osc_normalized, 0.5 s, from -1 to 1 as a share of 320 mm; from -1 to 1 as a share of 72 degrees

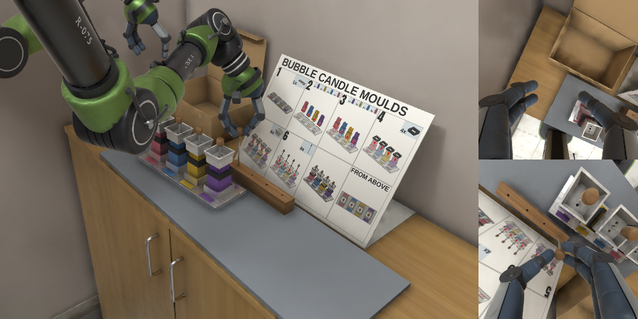R 603 -109 149, 0 0 -100, -59 81 0, 10, tips 0 -14 146, 12 13 147, -12 13 147. L 640 234 241, 26 5 -97, 22 -98 0, 62, tips 0 40 145, 12 -39 147, -12 -39 146. Base. Camera -136 -716 678, 65 54 -54, 65 -76 3

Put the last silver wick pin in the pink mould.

[-0.002, 0.002, 0.087, 0.000, 0.000, 0.000, 1.00, 0.000, 0.037, -0.016, 0.000, -0.029, -0.011, 0.000, -0.028, -0.010, 0.000, 0.000, 0.000, 0.000, 0.000, 0.000, 0.02, 0.000, 0.000, 0.000, 0.000, 0.000, 0.000, 0.000, 0.000, 0.000, 0.000, 0.000, 0.000]
